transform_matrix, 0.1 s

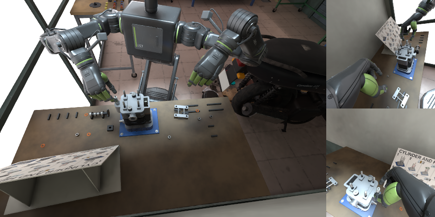R 506 -10 1030, -17 37 -91, 91 42 0, 15, tips 15 26 124, 15 68 125, 7 44 74, -10 41 65, -21 40 59. L 403 273 1090, -8 -24 -97, -94 34 -1, 17, tips 15 -24 125, 15 -69 125, 6 -43 75, -10 -40 66, -21 -39 60. Base. Camera 822 246 1498, -54 -10 -83, -24 97 3
right matrix: -0.388 0.905 -0.172 0.506 0.825 0.425 0.372 -0.010 0.410 0.002 -0.912 1.030; gripper: 0.015; thumb: 0.015 0.026 0.124; index: 0.015 0.068 0.125; middle: 0.007 0.044 0.074; ring: -0.010 0.041 0.065; little: -0.021 0.040 0.059
left matrix: -0.331 -0.940 -0.080 0.403 -0.908 0.341 -0.244 0.273 0.256 -0.008 -0.967 1.090; gripper: 0.017; thumb: 0.015 -0.024 0.125; index: 0.015 -0.069 0.125; middle: 0.006 -0.043 0.075; ring: -0.010 -0.040 0.066; little: -0.021 -0.039 0.060
base: 0.000 0.000 0.000

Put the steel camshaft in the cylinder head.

right matrix: -0.389 0.905 -0.173 0.507 0.825 0.426 0.372 -0.011 0.410 0.002 -0.912 1.051; index: 0.015 0.067 0.125
left matrix: -0.331 -0.940 -0.080 0.404 -0.908 0.341 -0.244 0.273 0.257 -0.008 -0.966 1.089; thumb: 0.014 -0.025 0.124; little: -0.022 -0.039 0.059
